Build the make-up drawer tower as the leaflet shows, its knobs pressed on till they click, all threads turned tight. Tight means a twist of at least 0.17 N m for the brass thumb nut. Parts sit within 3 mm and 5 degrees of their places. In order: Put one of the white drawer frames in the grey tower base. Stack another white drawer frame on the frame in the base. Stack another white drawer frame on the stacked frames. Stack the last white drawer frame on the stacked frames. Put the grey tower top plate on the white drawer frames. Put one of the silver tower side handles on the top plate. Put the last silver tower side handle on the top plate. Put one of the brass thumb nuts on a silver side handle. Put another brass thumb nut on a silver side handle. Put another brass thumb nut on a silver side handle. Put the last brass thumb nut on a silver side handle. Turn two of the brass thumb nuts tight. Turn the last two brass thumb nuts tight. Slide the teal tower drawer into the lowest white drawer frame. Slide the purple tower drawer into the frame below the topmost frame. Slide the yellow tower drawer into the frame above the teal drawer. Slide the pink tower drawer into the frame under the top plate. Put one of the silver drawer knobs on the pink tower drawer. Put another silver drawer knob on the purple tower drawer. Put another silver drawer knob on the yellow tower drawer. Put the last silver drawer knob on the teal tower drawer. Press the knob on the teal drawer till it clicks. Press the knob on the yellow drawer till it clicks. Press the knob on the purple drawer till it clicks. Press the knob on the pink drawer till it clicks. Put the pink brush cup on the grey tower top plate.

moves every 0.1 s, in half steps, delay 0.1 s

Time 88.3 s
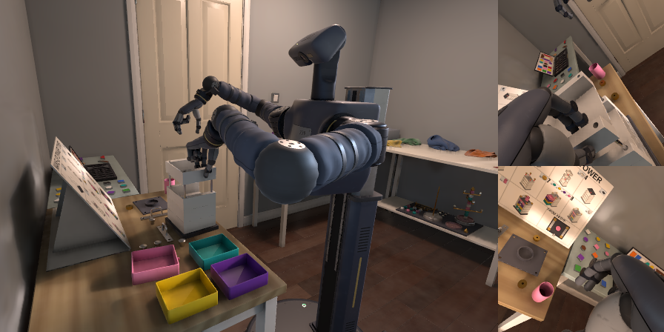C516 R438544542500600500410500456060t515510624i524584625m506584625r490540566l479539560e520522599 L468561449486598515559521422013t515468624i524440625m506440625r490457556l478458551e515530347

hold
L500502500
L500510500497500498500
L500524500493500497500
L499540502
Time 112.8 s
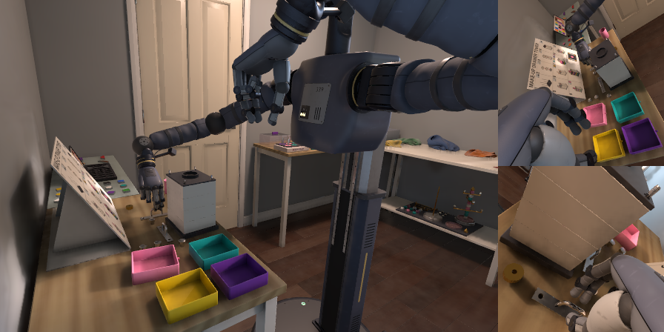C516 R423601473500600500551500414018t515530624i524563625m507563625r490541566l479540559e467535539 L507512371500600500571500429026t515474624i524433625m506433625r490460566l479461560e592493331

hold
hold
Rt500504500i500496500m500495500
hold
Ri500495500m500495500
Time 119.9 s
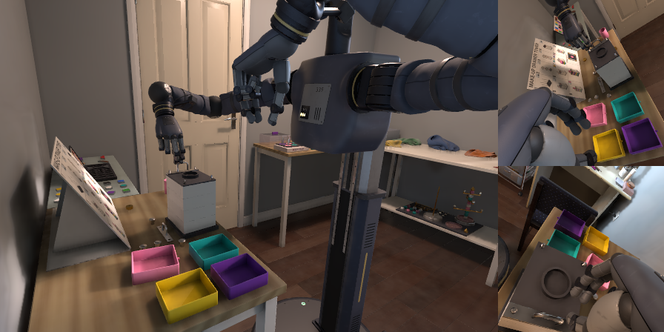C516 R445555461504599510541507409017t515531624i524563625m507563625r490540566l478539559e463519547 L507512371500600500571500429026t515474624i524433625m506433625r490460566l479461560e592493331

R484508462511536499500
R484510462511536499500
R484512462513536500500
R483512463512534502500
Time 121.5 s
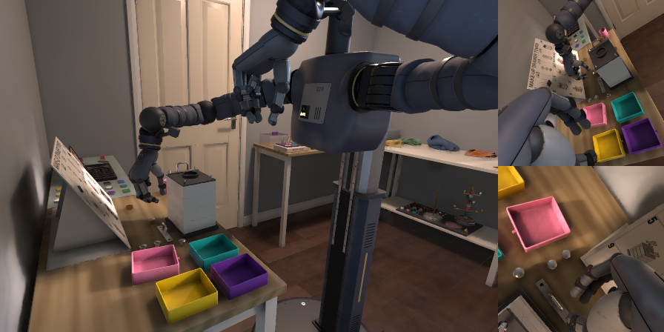C516 R435579440530591528445540427017t515531624i524563625m507563625r490540566l478539559e459523521 L507512371500600500571500429026t515474624i524433625m506433625r490460566l479461560e592493331

R493542489510532500500
R496536492508526499500
R498526493506518499500
R498516496504512501500
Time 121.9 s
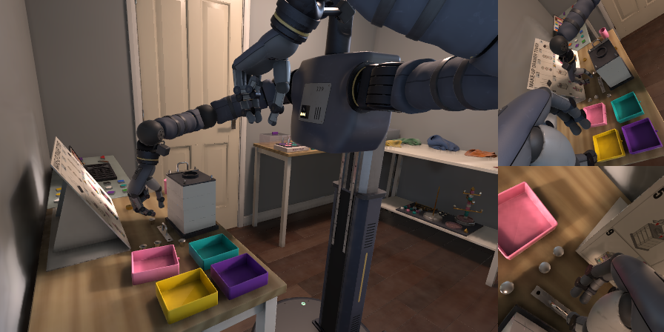C516 R434588437537589527430546445017t515531624i524563625m507563625r490540566l478539559e460527514 L507512371500600500571500429026t515474624i524433625m506433625r490460566l479461560e592493331

hold
hold
R499500502
hold
R502502501
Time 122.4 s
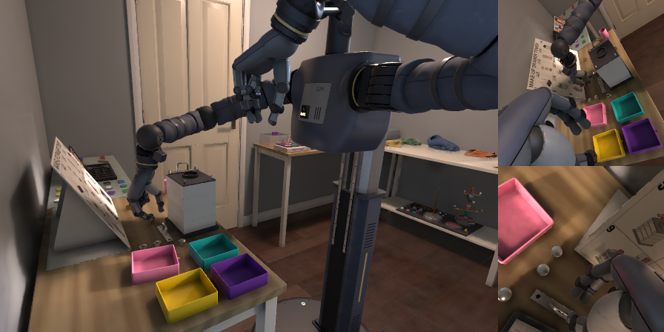C516 R434590437538588527427547450017t515531624i524563625m507563625r490540566l478539559e460527512 L507512371500600500571500429026t515474624i524433625m506433625r490460566l479461560e592493331

R505512504
R508524509e501504511
R512534517
R513540518
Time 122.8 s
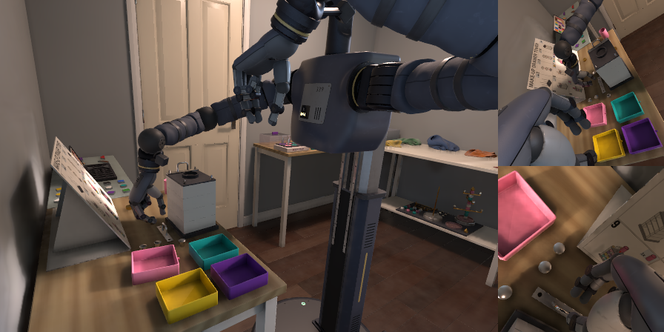C516 R435594438538588527427547450017t515531624i524563625m507563625r490540566l478539559e460528513 L507512371500600500571500429026t515474624i524433625m506433625r490460566l479461560e592493331

R515538517
R510528513
R507518508
R505512504
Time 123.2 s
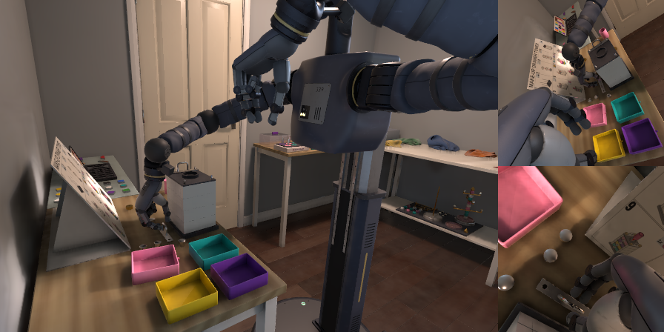C516 R438601441538588527427547450017t515531624i524563625m507563625r490540566l478539559e462531516 L507512371500600500571500429026t515474624i524433625m506433625r490460566l479461560e592493331

hold
hold
Rt500503500i500497500m500496500
Rt500504500i500496500m500495500
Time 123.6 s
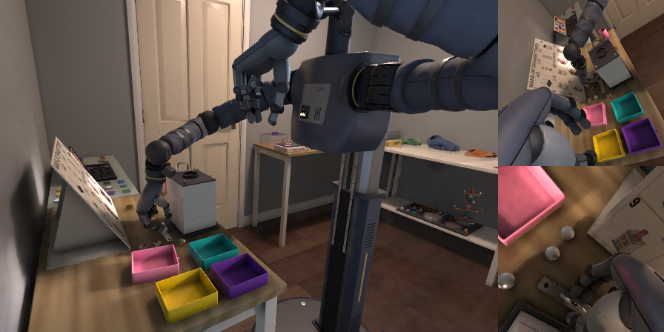C516 R438602442538588527427547450017t515531624i524563625m507563625r490540566l478539559e462532517 L507512371500600500571500429026t515474624i524433625m506433625r490460566l479461560e592493331

Rm500495500
Rt500503500i500496500m500495500
Rt500503500i500496500m500495500
Rt500503500i500496500m500495500
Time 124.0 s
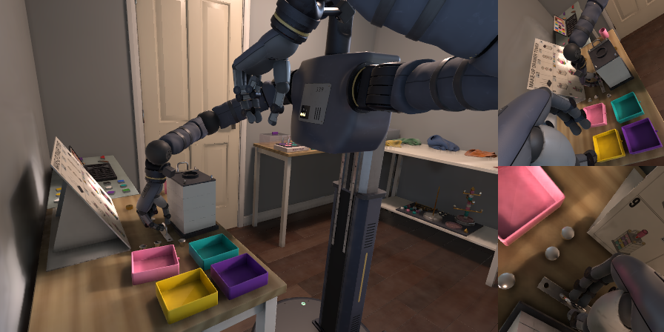C516 R438602442538588527427547450007t515535624i524558625m507557625r490540566l478539559e462532517 L507512371500600500571500429026t515474624i524433625m506433625r490460566l479461560e592493331

Rt500503500i500496500m500495499
Rt500499500i500496500m500500499
Ri500495500
Rt500505498i499499499m499497499
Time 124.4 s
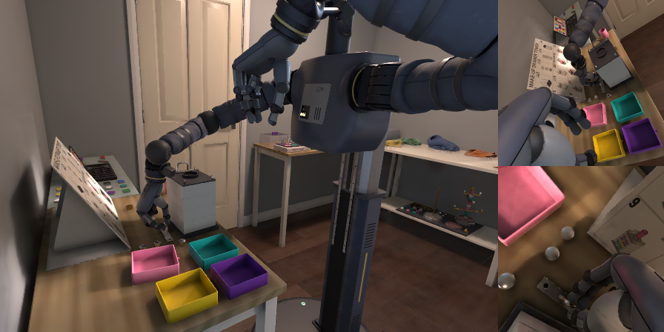C516 R438602442538588527427547450004t515535625i524554626m507554625r490540566l478539559e462532517 L507512371500600500571500429026t515474624i524433625m506433625r490460566l479461560e592493331

Rt501513496i498497498m499493498r500500498l501500498
Rt502519493i498495497m499491496r500500497
Rt502518494l501500497
Rm499492496r500500497
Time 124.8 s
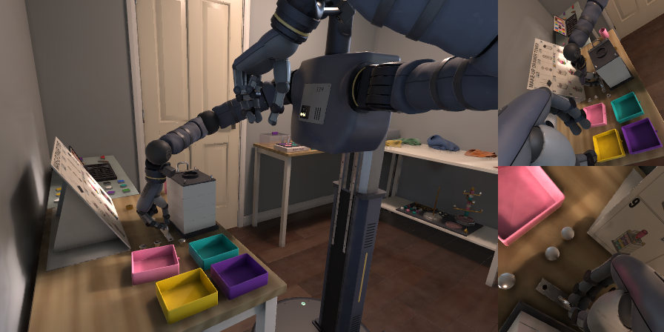C516 R438601442538588527427547450000t515538624i523553625m506552625r490540564l479539557e462532517 L507512371500600500571500429026t515474624i524433625m506433625r490460566l479461560e592493331

Rt501512496i499496499m499493497r500500497l500500498
Rt501506498i500499499m500496498l500500498
Rt501505499r500501498l500501498
R499500502
R499484502t501507498i500499500r500501500
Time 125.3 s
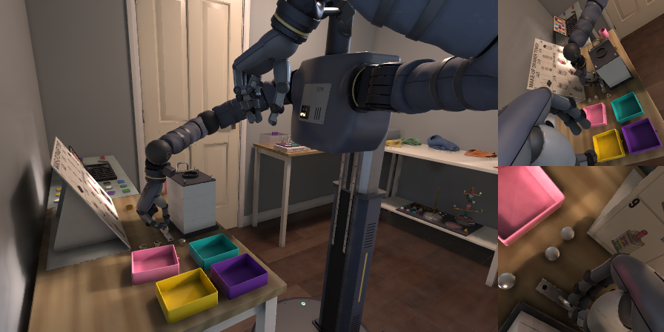C516 R438601442538588527427547450001t515537624i523553624m506553625r490540560l479540555e462532517 L507512371500600500571500429026t515474624i524433625m506433625r490460566l479461560e592493331

R500466500i500500501l500500501
R504452495500492500500i499499500m499498499
R507446491500480500500t500504499m500498500
R510446485500470500500t500505498i499497499m500497499
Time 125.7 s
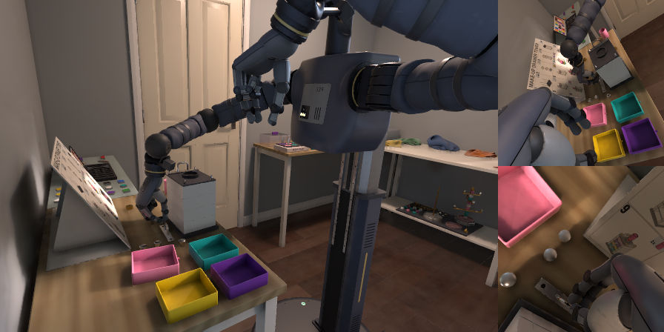C516 R438595441538588528428547448000t516541623i523553625m506550624r490541560l479540555e461530517 L507512371500600500571500429026t515474624i524433625m506433625r490460566l479461560e592493331

R512448482500466500500t500506498m500497499r500501499l500500499
R513452480500464500500t501507497i500496499m499496498r500501498
R513452480499462502500t501508497l500500498
R513452480499462502500t500505498i500498499m500497499r500501497l501501498e491472485
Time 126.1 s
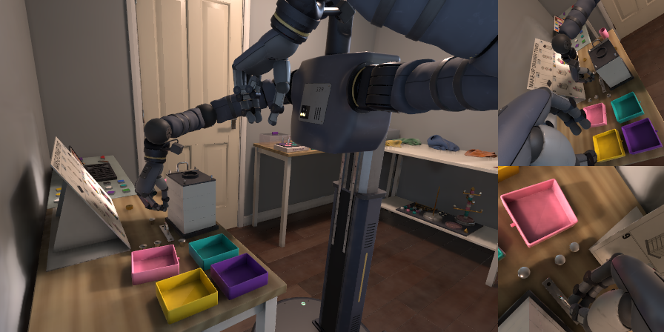C516 R440585438530589536442546433000t516542623i523552624m506550624r490542560l478540554e459525516 L507512371500600500571500429026t515474624i524433625m506433625r490460566l479461560e592493331

R514452483500462500500t500499500i500501500m500500501e491470485
R514452483500462500500r499500500
R512454482500464500500r500499502l500499501
R512452482499464502500t500501500m500500499l500499502
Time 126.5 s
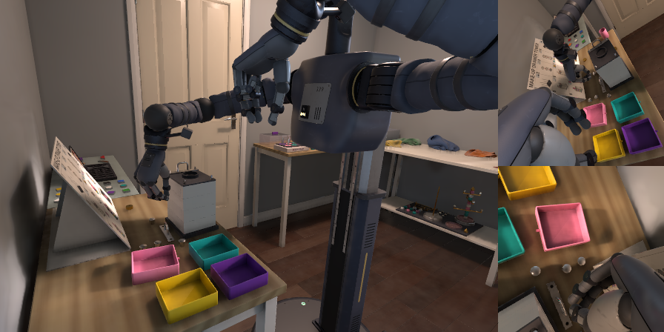C516 R443574434518589542463546419000t516541623i523553625m506550625r490542557l479541552e457519512 L507512371500600500571500429026t515474624i524433625m506433625r490460566l479461560e592493331

R514452483499464502500t500507498i499497499m500497498r500499502
R514452483500462500500t501513496i499494498m500494497r499500500
R514454483500462500500t501510497i499495499m500496498r500501497l500501498
R514454483499462502500t499500500i500500501m500499500r500501497
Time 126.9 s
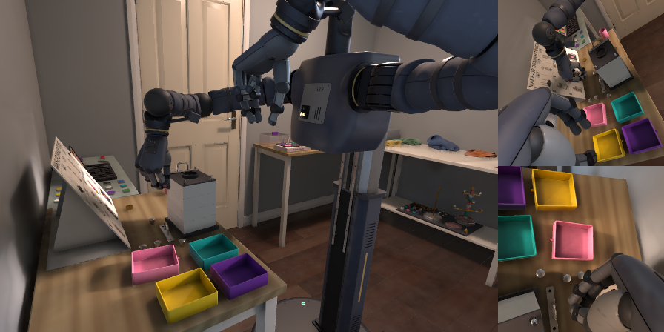C516 R445564431505589545486545412000t516543623i523552624m506549624r490541560l479540554e456515509 L507512371500600500571500429026t515474624i524433625m506433625r490460566l479461560e592493331

R514454486500464503500r500501498
R519458495502464501500t499500500i500499499r500500501l501500501
R522468502500468500500r500500502l501499502
R512484504500482500500r500499502
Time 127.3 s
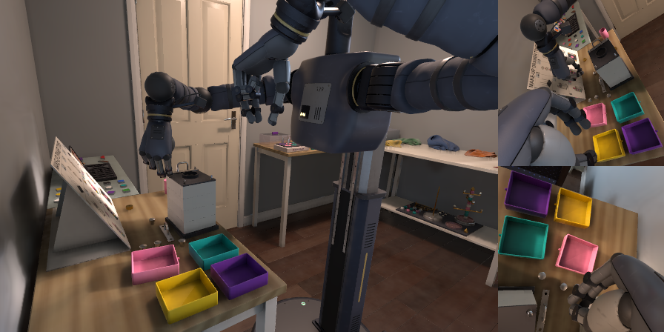C516 R448555428492589545510545411000t516541623i523552625m506549625r490542557l478541552e456510505 L507512371500600500571500429026t515474624i524433625m506433625r490460566l479461560e592493331

R503496502500494500500r500499502
Rl500500501
R500500500
R499502502500502500500
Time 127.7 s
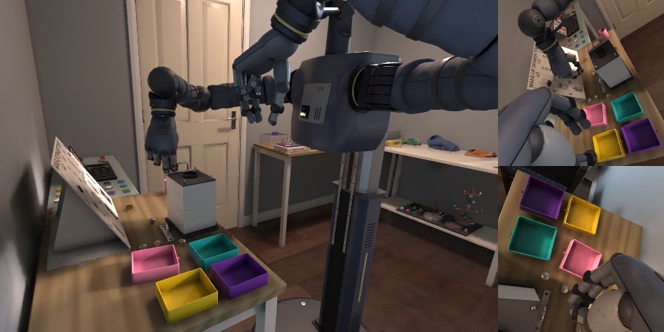C516 R449553428488589543518545412000t516541623i524552625m506549625r490541560l479540554e456510505 L507512371500600500571500429026t515474624i524433625m506433625r490460566l479461560e592493331

R498506503500506500500
R495514503500512500500t499500500i499500500m500501500r500500501
R491522505500520500500t499496501i500505501m500506501r500500502l500500502
R487530507501528498500t499491501i500509501m500512501r500499505
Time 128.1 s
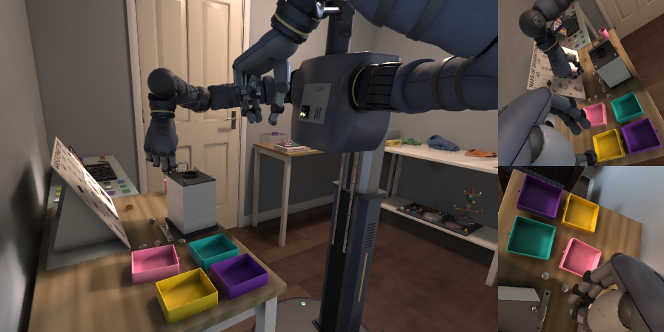C516 R449554429490589544514545412000t516541623i524552625m506549625r490541560l478540555e456510506 L507512371500600500571500429026t515474624i524433625m506433625r490460566l479461560e592493331

R484534507501534498500t499489501i500510501m500512501r500499505
R483538509500536500500i500507500m500509500r500499503l500500502
R484540510500536500500t500496500r500500502
R481540511498538499500
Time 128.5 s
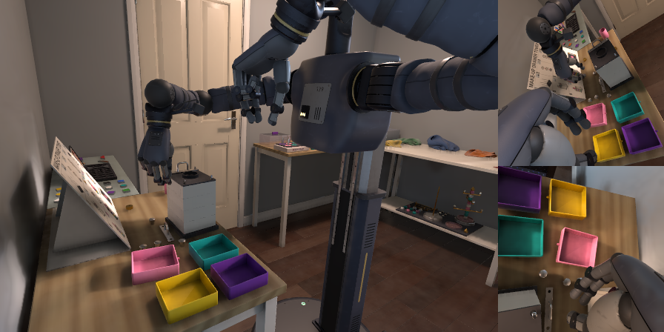C516 R446561430501589546493545411016t515531624i523562626m506562626r490540565l478540557e456514508 L507512371500600500571500429026t515474624i524433625m506433625r490460566l479461560e592493331

R481540511498538499500l500500501
R483540512500538500500l501499502
R484540510501536498500
R481538511501536498500
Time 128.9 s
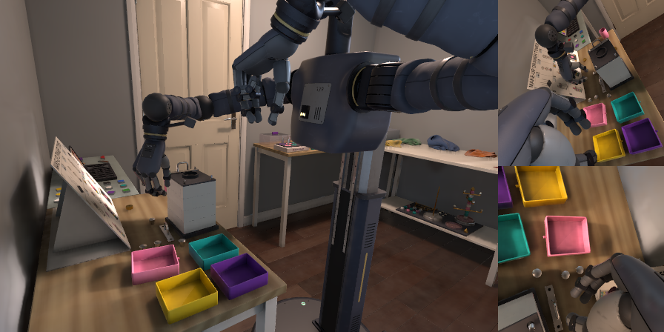C516 R443570432514589543469545416018t515530624i524563625m506564625r490540566l478540559e457518510 L507512371500600500571500429026t515474624i524433625m506433625r490460566l479461560e592493331

R483538512500536500500
R483540512500538500500e503512510
R484540510500538500500
R483538512500538500500
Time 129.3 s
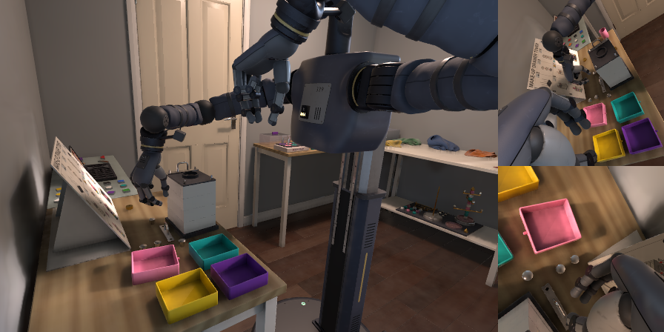C516 R439578434526589538448546428018t515530624i524563625m506564625r490540567l479539560e458522512 L507512371500600500571500429026t515474624i524433625m506433625r490460566l479461560e592493331

R483540512498536499500
R484538510500534497500
R487534510501530498500
R489524507500524500500
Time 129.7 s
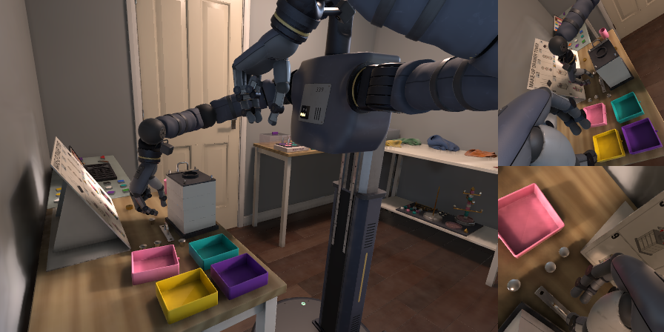C516 R436587437537588529432547444018t515530624i524563625m506564625r490540567l479539560e459526513 L507512371500600500571500429026t515474624i524433625m506433625r490460566l479461560e592493331

R493516505500516500500
R498508503500508500500
hold
hold
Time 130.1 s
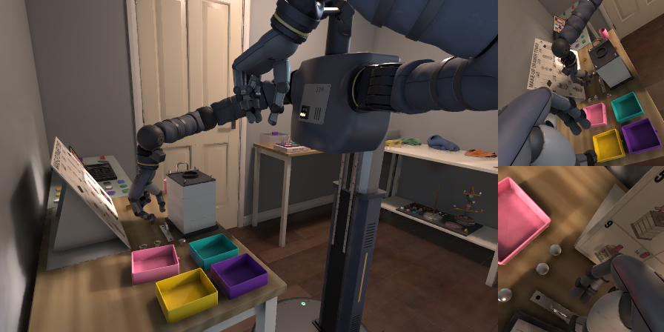C516 R435591438540588525425547454018t515530624i524563625m506564625r490540567l479539560e460528513 L507512371500600500571500429026t515474624i524433625m506433625r490460566l479461560e592493331

hold
R503510505
R510524510
R515536517
R516542518
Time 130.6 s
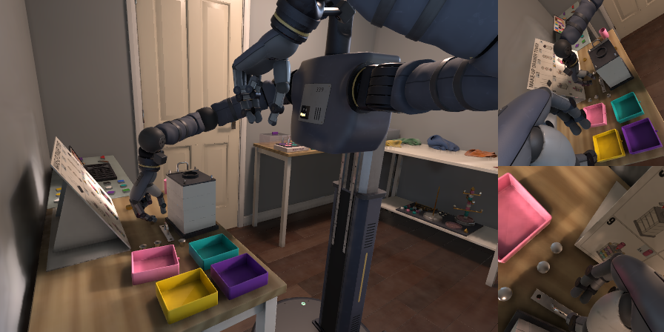C516 R436593438540588525425547453018t515530624i524563625m506564625r490540567l479539560e461529514 L507512371500600500571500429026t515474624i524433625m506433625r490460566l479461560e592493331

R513538516
R510528513
R507516508
R505512504
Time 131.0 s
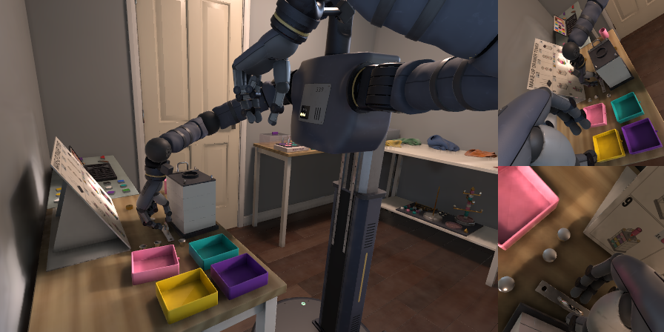C516 R438600442540588525425547453018t515530624i524563625m506564625r490540567l479539560e462533517 L507512371500600500571500429026t515474624i524433625m506433625r490460566l479461560e592493331

hold
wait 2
R500498500
Rt500504500i500496500m500496500
Rt500505500i500495500m500495500
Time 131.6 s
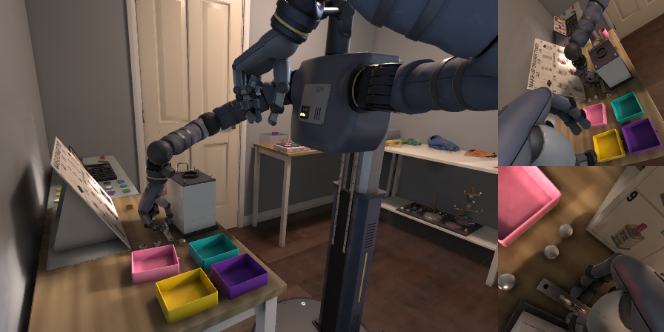C516 R439602442540588525425547453018t515530624i524563625m506564625r490540567l479539560e463533518 L507512371500600500571500429026t515474624i524433625m506433625r490460566l479461560e592493331

Ri500495500m500495500
Rt500504500i500495500m500495500
Rt500504500i500495500m500495500
Rt500504500i500495500m500495500
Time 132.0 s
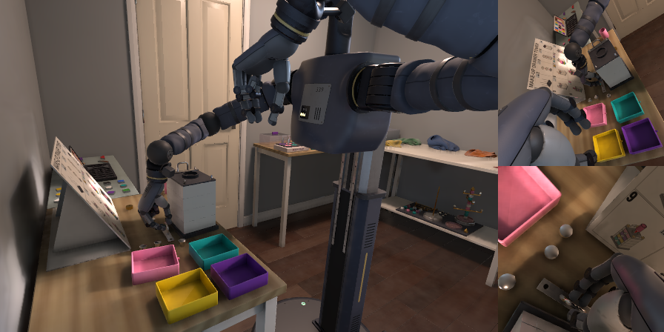C516 R439602442540588525425547453008t515535624i524558625m506558625r490540567l479539560e463533518 L507512371500600500571500429026t515474624i524433625m506433625r490460566l479461560e592493331

Rt500499500i500494500m500494500
Rt500504499i500498499m500498499r500500499
Rt501512496i499496498m500496497r500500497l500500498
Rt502520493i498495497m499495496
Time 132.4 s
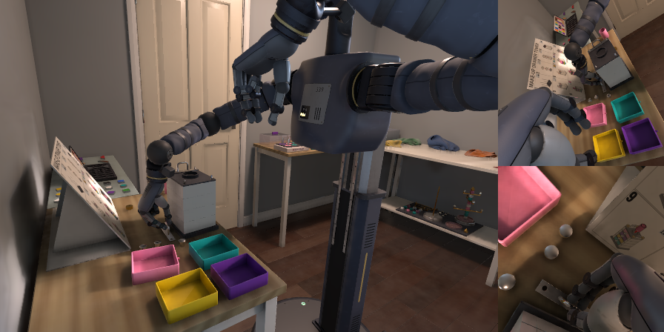C516 R439602442540588525425547453004t515535625i524553626m506553626r490540567l479539560e463533518 L507512371500600500571500429026t515474624i524433625m506433625r490460566l479461560e592493331

Ri498493497m499493496r500500497l501500497
Ri498492497m499492496r500500497
Rr500500497l501500497
Rr500500497
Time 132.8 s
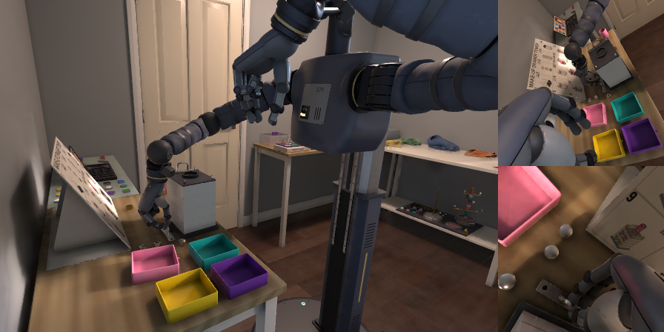C516 R439602442540588525425547453001t515538624i524554625m506554625r490540563l479539557e463533518 L507512371500600500571500429026t515474624i524433625m506433625r490460566l479461560e592493331

Rr500500497l500500498
R502496501r500500497l500500498
R502482501
R500464500r499501498l500501498e492480507
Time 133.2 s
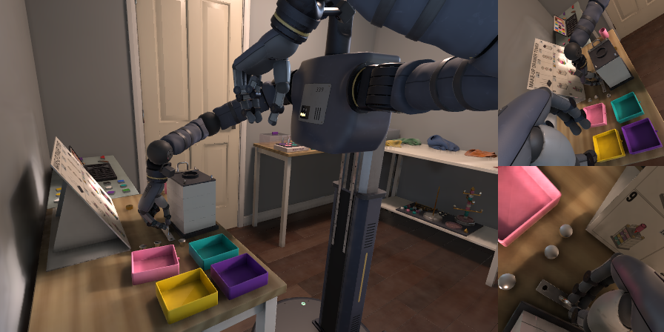C516 R439602442540588525425547453001t515538624i523554625m506554625r491540559l479539554e463533518 L507512371500600500571500429026t515474624i524433625m506433625r490460566l479461560e592493331

R502450494500490500500e489472501
R506446489500480500500
R510446485500470500500r500501499l500501499
R509450482499466502500
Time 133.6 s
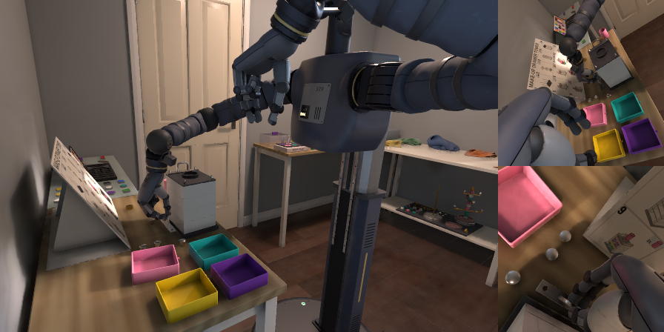C516 R440592441538588527428547448001t515538624i524554625m506554625r490540558l479540552e461529518 L507512371500600500571500429026t515474624i524433625m506433625r490460566l479461560e592493331

R512452482497464500500
R512452482498462499500r500501499l500501499
R512452482500462500500
R512452482500462500500
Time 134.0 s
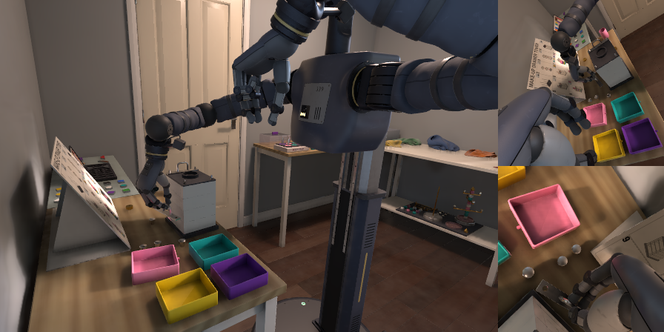C516 R441582438530589535444546431001t515538624i524554625m506554625r490541557l478542551e459524516 L507512371500600500571500429026t515474624i524433625m506433625r490460566l479461560e592493331

R513454480498462499500
R512452482498462499500
R512452482498462499500
R512452482497462500500
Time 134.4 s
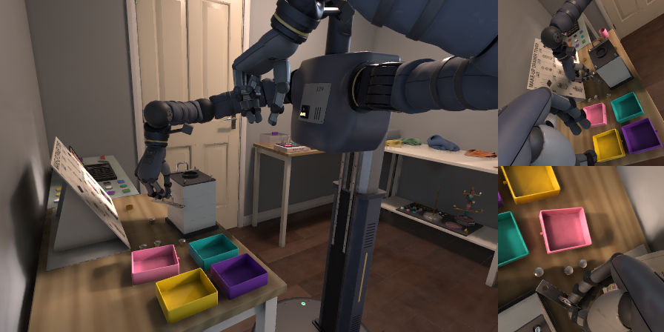C516 R444572434519589542466546418001t515538624i524554625m506554625r490542556l478542551e458520512 L507512371500600500571500429026t515474624i524433625m506433625r490460566l479461560e592493331

R514454483499464502500e494472482
R512452482500464500500
R514454483500462500500
R514456486498462499500
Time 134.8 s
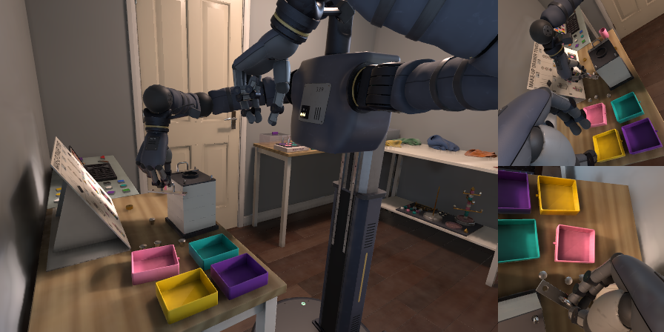C516 R446562430506589544489545411001t515538624i524554625m506554625r490542556l478542551e456514508 L507512371500600500571500429026t515474624i524433625m506433625r490460566l479461560e592493331

R518458494498464499500
R522464505498464499500
R531472519499462502500
R538480533499462502500
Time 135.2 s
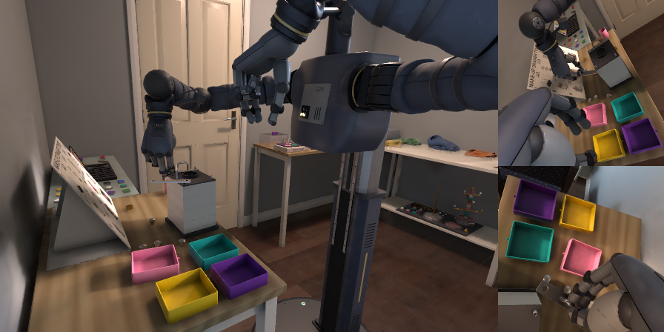C516 R449553429495590543514544411001t515538624i524554625m506554625r490542556l478542551e456511506 L507512371500600500571500429026t515474624i524433625m506433625r490460566l479461560e592493331

R546486545498462499500
R552494554498464499500
R554498561500464500500e499500556
R551502561500466500500
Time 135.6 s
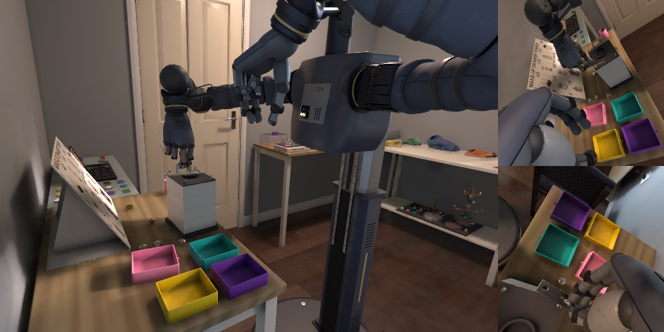C516 R458550437482590539538543418001t515538624i524554625m506554625r490542556l478542551e455511514 L507512371500600500571500429026t515474624i524433625m506433625r490460566l479461560e592493331

R536514542501476498500
R518524519501490498500
R503518505
hold
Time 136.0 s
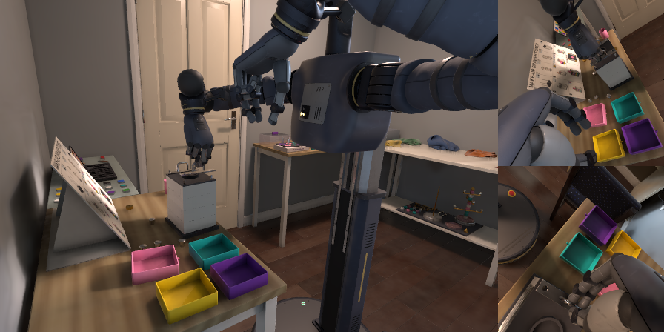C516 R466553446475590535552543426001t515538624i524554625m506554625r490542556l478542551e456513522 L507512372500600500571500429026t515474624i524433625m506433625r490460566l479461560e592493331

hold
hold
R502500501
R500502500500498497500
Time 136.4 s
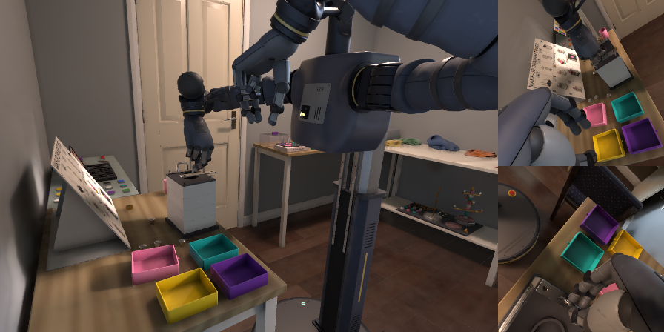C516 R465554446476590535552543426001t515538624i524554625m506554625r490542556l478542551e456513522 L507512371500600500571500429026t515474624i524433625m506433625r490460566l479461560e592493331

R500504497
R500504497501500496500
R500508500
R500512500
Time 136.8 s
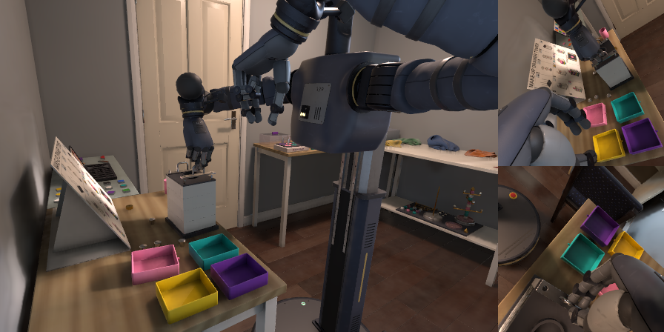C516 R465554446477591535554542427001t515538624i524554625m506554625r490542556l478542551e456514522 L507512371500600500571500429026t515474624i524433625m506433625r490460566l479461560e592493331

R500516500501500498500
R500516500
R500514500
R500510500
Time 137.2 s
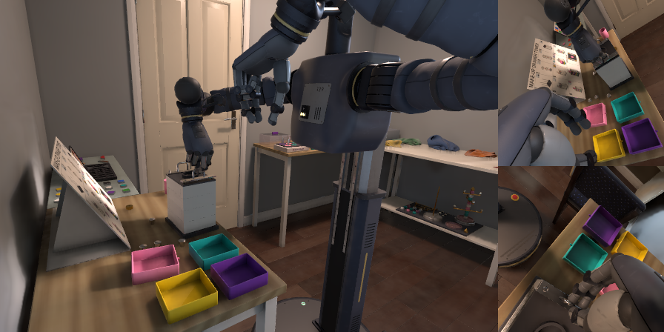C516 R465558446479591536554542427001t515538624i524554625m506554625r490542556l478542551e456515522 L507512371500600500571500429026t515474624i524433625m506433625r490460566l479461560e592493331

R502506501
hold
hold
hold
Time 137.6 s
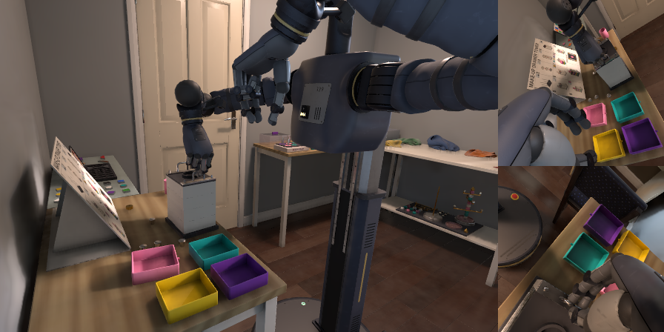C516 R466559446478591536554542427001t515538624i524554625m506554625r490542556l478542551e457516522 L507512371500600500571500429026t515474624i524433625m506433625r490460566l479461560e592493331

R500492500
R500486500
R500482500
R502482501
R502488501
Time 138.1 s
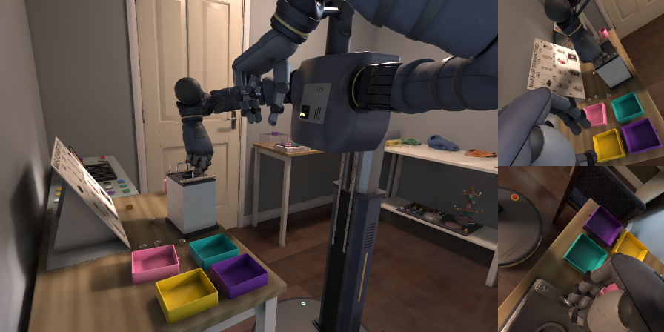C516 R465557446479591536554542427001t515538624i524554625m506554625r490542556l478542551e456515522 L507512371500600500571500429026t515474624i524433625m506433625r490460566l479461560e592493331

Ri498491496r500501500
hold
hold
hold
